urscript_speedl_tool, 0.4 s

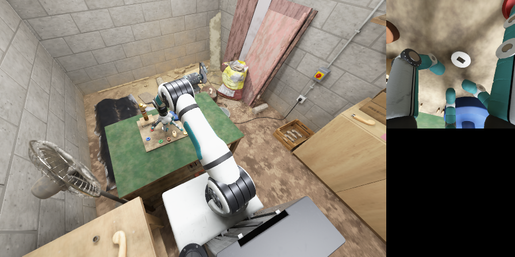R -188 871 652, 7 100 2, 11 -2 99, 40, tips 0 -28 133, 113 -36 129, 17 23 133, -16 22 133, -112 -37 129. Base. Camera 895, 0 81 59, 100 0 0

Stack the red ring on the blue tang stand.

speedl(in_tool([-0.017, -0.055, 0.001, 0.00, 0.00, -0.01]), a=5)
rq_move(191)
set_thumb([0.000, 0.000, 0.000])
set_index([0.003, -0.003, -0.005])
set_middle([0.000, 0.000, 0.000])
set_ring([0.000, 0.000, 0.000])
set_little([0.000, 0.000, 0.000])
set_base([0.000, 0.000, 0.000])
